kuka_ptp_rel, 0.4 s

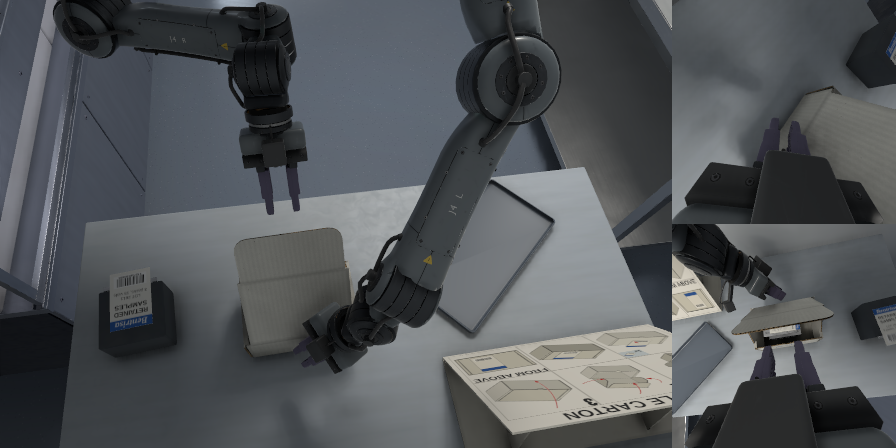R joints 11 4 -84 102 80 -68 -12, 328 81 1125, 56 16 -81, 27 -96 0, 30. L joints 46 24 -84 48 -36 8 59, 522 139 948, 14 -50 -86, -72 -65 26, 16. Torso joints 754. Base. Camera 691 207 1792, -45 -5 -89, -12 99 0

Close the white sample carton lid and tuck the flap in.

R: PTP_REL {A1 0.86, A2 -0.03, A3 0.75, A4 -0.44, A5 -1.83, A6 -1.90, A7 1.43}
L: PTP_REL {A1 -0.01, A2 -0.54, A3 -0.22, A4 -0.78, A5 0.09, A6 0.33, A7 -0.30}
